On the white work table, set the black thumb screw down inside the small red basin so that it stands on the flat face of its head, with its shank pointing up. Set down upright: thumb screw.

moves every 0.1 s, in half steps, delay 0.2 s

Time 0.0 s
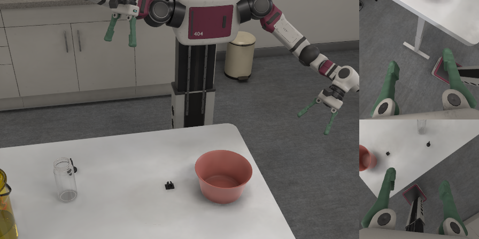C536 R455668585485590459420513559100e418640639 L630742577445573459421472555100e638709654

hold
R500504500 L500504500
R500514500e500514500 L500514500e500514500
R500526500e500524504 L500526500e500528500
R500536500e501540498 L500536500e500538500
R500546500e498554489 L500546500e498542499
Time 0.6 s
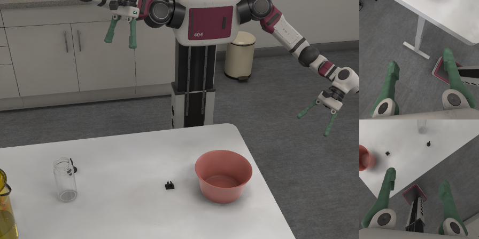C536 R455671585485590459420513559100e418643639 L630745577445573459421472555100e638712654

R500554500e498556489 L500554500e497546501
R498552499e500550496 L500550500e498546499
R497544501e500544500 L500542500e500544500
R499542504e500542500 L500542500e500542500
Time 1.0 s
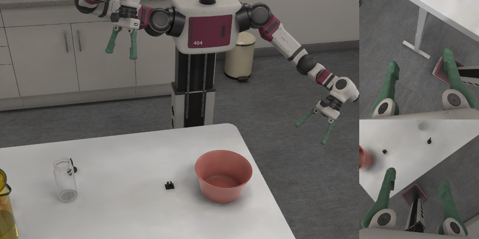C536 R455683584484590460420513559100e418655637 L630756577445573459421472555100e638722654

R499544504e500544500 L500544500e500544500
R499542502e500542500 L500544500e500544500
R498542499e500542500 L500542500e500542500
R498544499e500544500 L500544500e500544500
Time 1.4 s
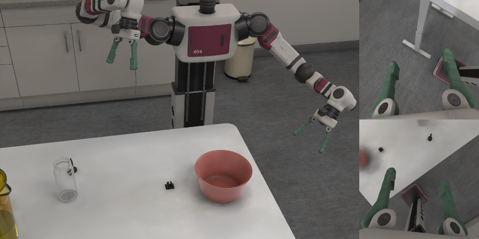C536 R455693585484590460420513559100e418664637 L630767577445573459421472555100e638732654

R500546500e501544498 L500544500e500544500
R499546502e500544500 L500544500e500544500
R499538502e502536505 L500536500e502542501
R499524502e503520514 L500524500e504534501
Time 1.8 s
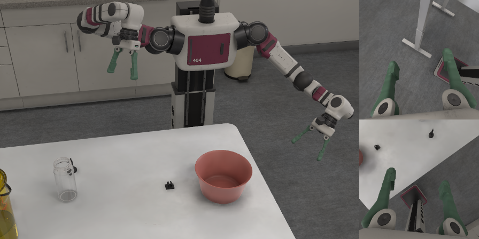C536 R455702584484590460420513559100e418674637 L630776577445573459421472555100e638742654

R499512502e503506510 L499512502
hold
hold
L500502500
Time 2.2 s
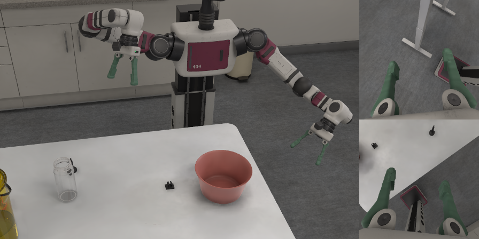C536 R455705585485590459420513559100e418677640 L630779577445573459421472555100e638747654

hold
R501500498500500500460
R496504494502500501460
R490510488501500503460
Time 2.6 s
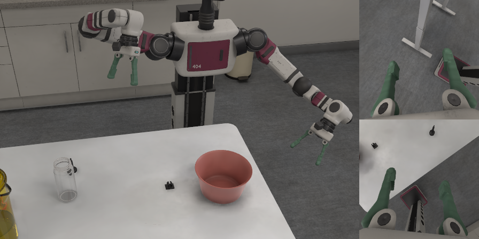C536 R455706584485590460420513559100e418677640 L630779577445573459421472555100e638747654

R476522474502498505500e494524481
R461534456504498506500e488562453
R449546442506498507460
R443554436507498509460
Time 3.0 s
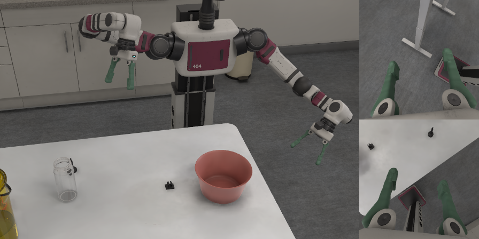C536 R450710579483591461419509558085e417682635 L630779577445573459421472555100e638747654

R442556438505496510500
R444556438502494507500
R443558440498494506500
R446558439498494506500
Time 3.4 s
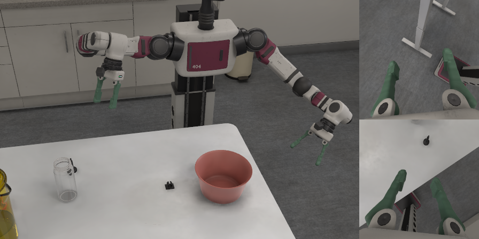C536 R438722564479591465417503556049e417695628 L630779577445573459421472555100e638747654

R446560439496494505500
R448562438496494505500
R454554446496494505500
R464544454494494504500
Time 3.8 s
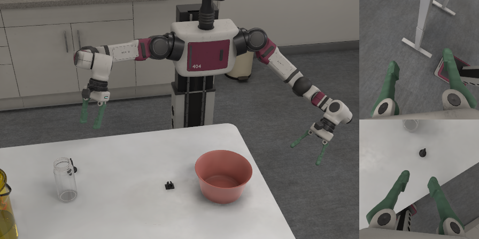C536 R426736551478590463415501552045e418706624 L630779577445573459421472555100e638747654

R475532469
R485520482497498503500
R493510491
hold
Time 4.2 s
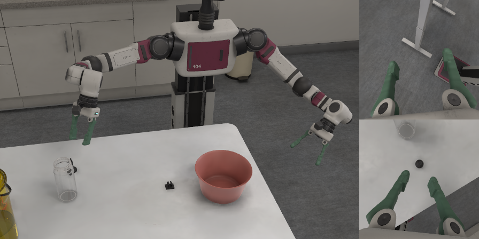C536 R420744544478589460413500549045e420712621 L630779577445573459421472555100e638747654

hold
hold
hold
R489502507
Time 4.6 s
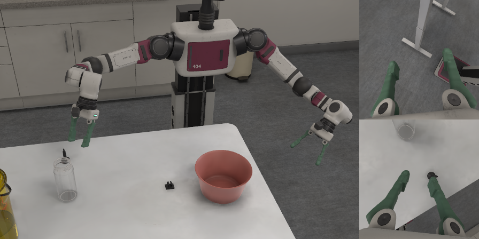C536 R420744543478589460413500549045e420713621 L630779577445573459421472555100e638747654

R475504514
R460508521
R451510529
R461510524
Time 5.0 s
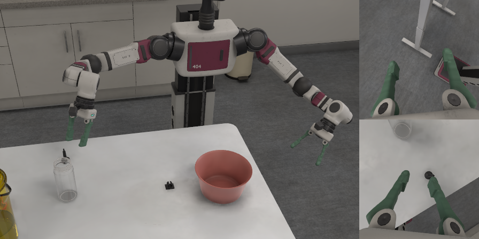C536 R415745546477589460413500549045e417710625 L630780577445573459421472555100e638747654

R475506514
R489502507
hold
hold
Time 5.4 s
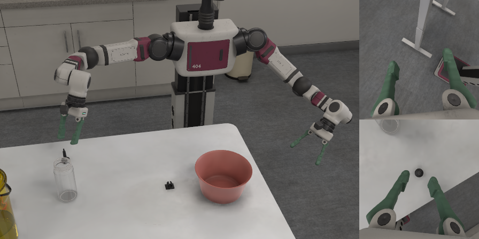C536 R408747550478589460413500549045e415706631 L630779577445573459421472555100e638747654

hold
R497508497500500500487
R492518493
R488532487
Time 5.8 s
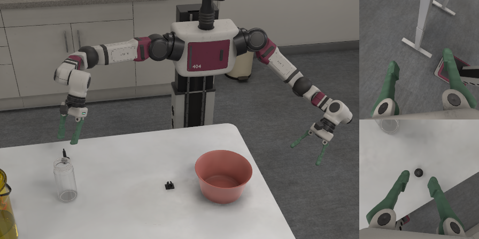C536 R408748549478589460413500549045e415707630 L630779577445573459421472555100e638747654

R485544484
R487546484
R490542486
R495530492
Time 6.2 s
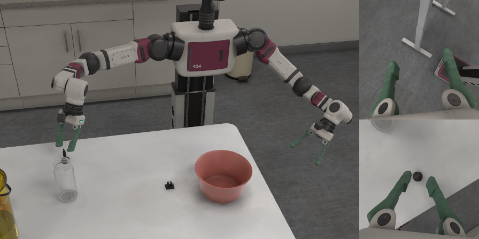C536 R405756546478589460413500549032e417714627 L630780577445573459421472555100e638747654

R497518497
R498508499
hold
hold
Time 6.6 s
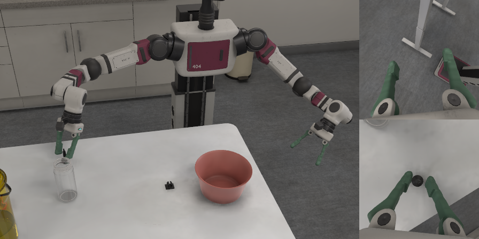C536 R405761545478589460413500549032e418717626 L630779577445573459421472555100e638747654

R500500500500500500468
hold
hold
hold
hold
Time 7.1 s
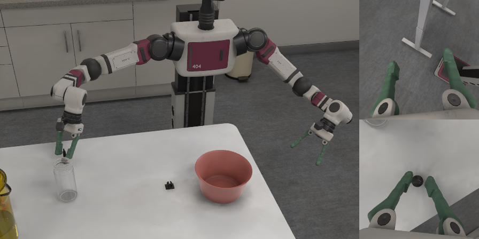C536 R404761545478589460413500549024e418717626 L630779577445573459421472555100e638747654

hold
hold
hold
R500498500
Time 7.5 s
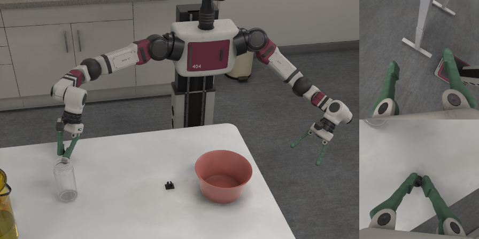C536 R404761545478589460413500549009e418717626 L630779577445573459421472555100e638747654

R502486501
R509472499
R526454495502498501500
R547440490502492501500
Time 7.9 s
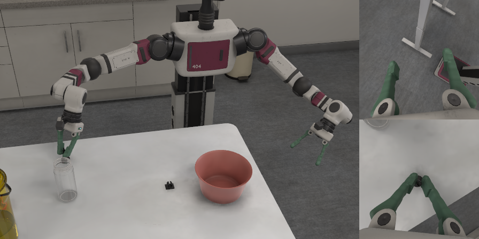C536 R405758545478589460413500549009e417716626 L630779577445573459421472555100e638747654

R568440483502486501500
R585446478502480501500
R593454475502476501500
R597462474501474498500
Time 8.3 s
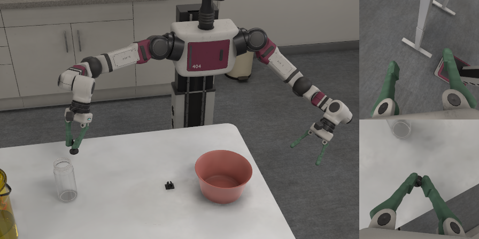C536 R419745542481589459408499540009e420714620 L630779577446573459421472555100e638747654

R599468475501474498500
R599472475501472498500
R602474474499472497500
R602476474499472497500
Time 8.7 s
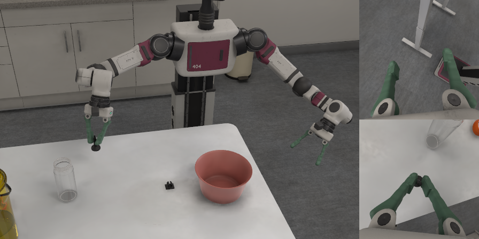C536 R444737536491589456402499518009e428716610 L630779577446573459421472554100e638747654

R602480474501472498500
R602482474501472496500
R603484475501474496500
R603486475503474497500
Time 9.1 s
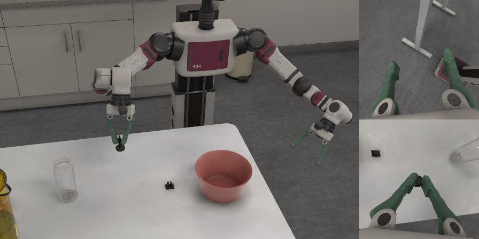C536 R467733530502590456400501497009e441719598 L630779577446573459421472554100e638747654

R603488475503476497500
R603488475501478496500
R603490477501478496500
R603492477503480497500
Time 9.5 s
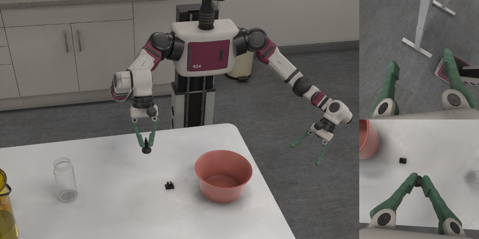C536 R487730525511591459402503481009e458717589 L630780577446573459421472554100e638747654

R603492477505482498500
R603494477504484500500
R603496477500486500500
R603498477498488499500
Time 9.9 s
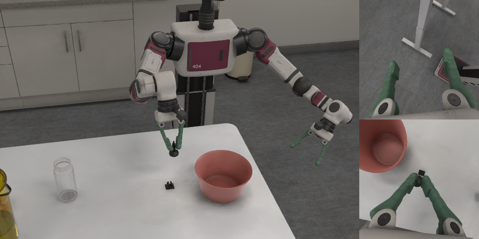C536 R510729520517592465406505467009e477711584 L630780577446573459421472554100e638747654

R601500476496490500500
R596500476491492501500
R585500478487494500500
R568502483487496500500
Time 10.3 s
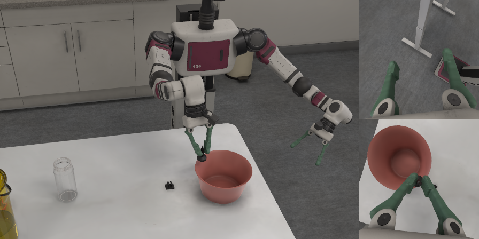C536 R535729515519591464409503459009e494701584 L630780577446573459421472554100e638747654

R545502487490498498500
R527500491492500499500
hold
R501500498
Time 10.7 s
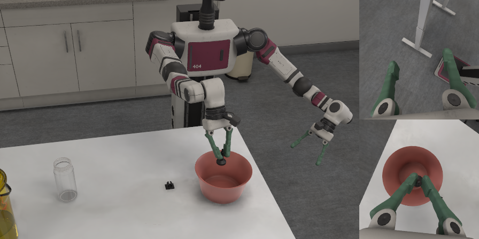C536 R545729514520589459410500457009e502695586 L630780577445573459421472555100e638747654

hold
R498500499
R498502499
R501510498
R501522498
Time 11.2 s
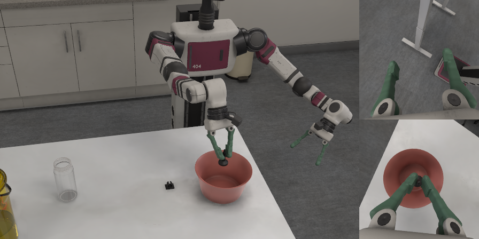C536 R545730513520589458410500457009e502696586 L630779577445573459421472555100e638747654

R503544497
R504566495
R505578493
R504580495
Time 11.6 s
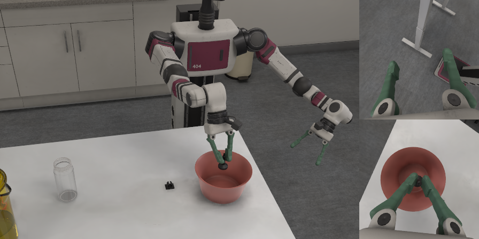C536 R545737513520589458410500457009e503702585 L630779577445573459421472555100e638747654

R503570497
R503556499
R500542500
R500530500
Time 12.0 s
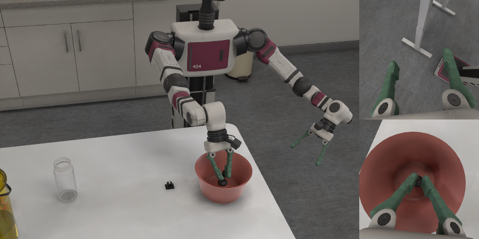C536 R546753512520589458410500457009e503709586 L630780577445573459421472555100e638747654

R500520500
R499514502
R500508500
hold
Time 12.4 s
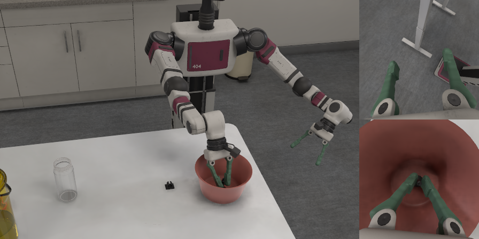C536 R546760512520589458410500457009e503712586 L630780577445573459421472555100e638747654

hold
hold
R500504500500500500518
hold
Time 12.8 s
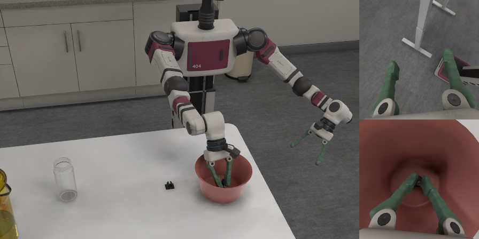C536 R546760512520589458410500457009e503711586 L630779577445573459421472555100e638747654

hold
hold
hold
hold
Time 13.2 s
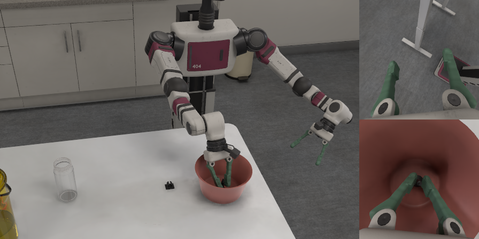C536 R546760512520589458410500457023e503712586 L630780577445573459421472555100e638747654

R499492502500500500533
R500482500
R500462500
R499438502
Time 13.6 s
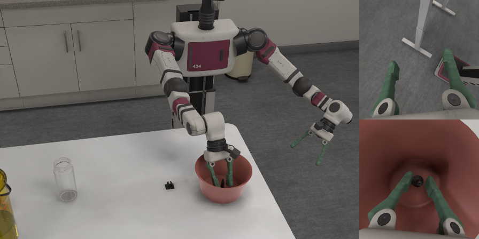C536 R546759512520589458410500457035e503711586 L630779577445573459421472555100e638747654

R496420505
R496408509
R494406517
R491408524
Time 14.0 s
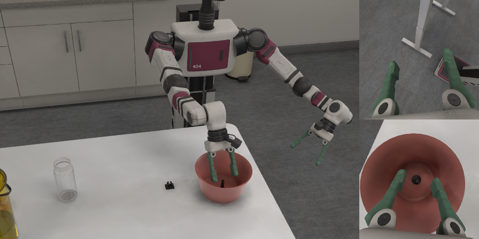C536 R546742513520588458410500457060e502705585 L630780577445573459421472555100e638747654

R489418528
R489432530
R489452524
R494470517
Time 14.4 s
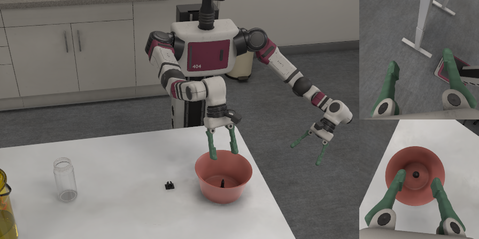C536 R544725518520588458410500457060e500702585 L630779577445573459421472555100e638747654

R496484509
hold
R499500502
hold
